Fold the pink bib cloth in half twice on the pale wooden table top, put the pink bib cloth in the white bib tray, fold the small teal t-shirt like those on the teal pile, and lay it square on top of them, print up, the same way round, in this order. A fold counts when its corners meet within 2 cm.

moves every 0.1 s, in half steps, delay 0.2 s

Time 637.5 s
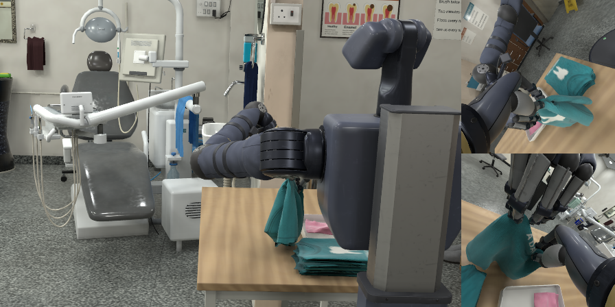C512 R559625716477597504408477530000t516539625i522555627m503551627r488547622l473549609e648583652 L552608695509598515405504532001t513463625i521449626m509446628r487453621l473451610e488585635

R527508481501494509500 L533508477501494509500
R529508482501494509500 L533508477501494509500
R527508481503492510500 L533510477501494509500
R527510481503492510500 L533510477501494509500e503496503
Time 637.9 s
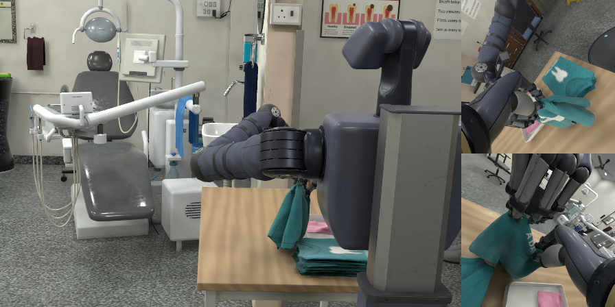C512 R564627712470595505408470525000t516539625i522555627m503551627r488547622l473549609e657588650 L559611690501599515404497526001t513463625i521449626m508446628r487453621l473451610e488587635

R527508481501492509500 L531510476501492509500
R526508483501492507500 L531510478501492509500
R526510483503494510500 L532512479499494508500
R526512483503496510500 L532514481499494508500
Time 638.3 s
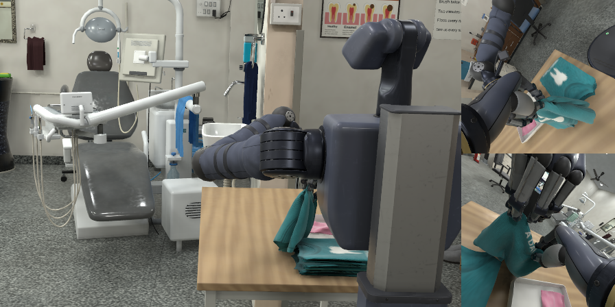C512 R570629708463593504409463519000t517539625i522555627m503551627r488547622l473549609e664593646 L565613685493599516403490521001t513463625i521449626m508447628r487453621l473451610e490586637

R526512483501496509500 L530514480501494509500
R526512483501494509500 L531514478501494509500
R525512482503494510500 L531516478501494509500
R526512485503494510500 L530516480500496511500
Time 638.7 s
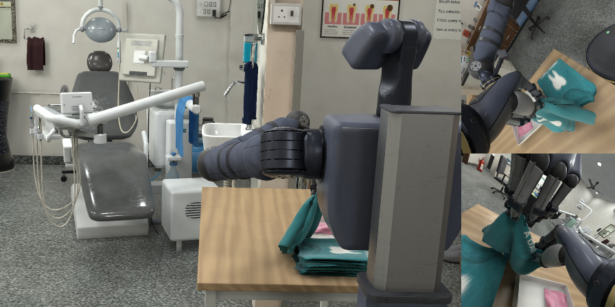C512 R576631704457590504411456515000t517539625i522555627m503551627r488547622l473549609e670599642 L572617681485598515403483516000t513463625i521449626m508447627r487453621l473451610e494587638

R526514485501494509500 L530518480500496511500
R526514485501494509500 L527518481499494508500
R521512485503496510500 L525516480499494508500
R519510486501496507500 L522514483499494508500
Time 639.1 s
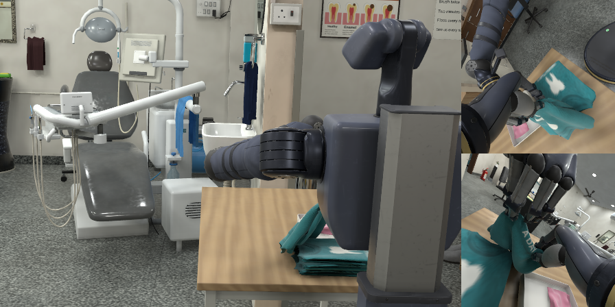C512 R581634700450586504414450511000t517539625i522555627m503551627r488547622l473549609e675604637 L578621676478596514404476513000t513464625i521449626m508447627r487453621l473451610e498588641

R515508491500496504500 L518512488500496506500
R509506493500498504500 L511508494
L506504496
hold
